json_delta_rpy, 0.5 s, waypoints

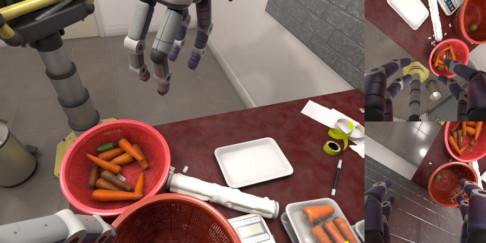R 814 -499 1048, 0 0 -100, 13 99 0, 202, tips 30 -117 235, 29 116 235, -29 116 235, -29 -116 235. L 660 -48 1051, -4 -11 -99, 5 -99 11, 99, tips 29 68 235, 29 -56 235, -29 -56 235, -29 56 235. Camera 913 -389 1353, -34 55 -76, 83 56 3

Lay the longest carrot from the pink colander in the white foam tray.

{"right": {"position": {"x": 0.3, "y": -0.2, "z": -0.5}, "rotation": {"roll": 0.1, "pitch": -0.1, "yaw": 0.0}}, "left": {"position": {"x": -1.7, "y": -71.9, "z": -9.7}, "rotation": {"roll": -4.7, "pitch": 1.1, "yaw": 6.3}, "grip": 0.27, "thumb": {"thumb_x": 0.0, "thumb_y": -23.6, "thumb_z": 0.0}, "index": {"index_x": 0.0, "index_y": 23.4, "index_z": 0.1}, "middle": {"middle_x": 0.0, "middle_y": 23.4, "middle_z": 0.1}, "ring": {"ring_x": 0.0, "ring_y": -23.9, "ring_z": 0.1}}}
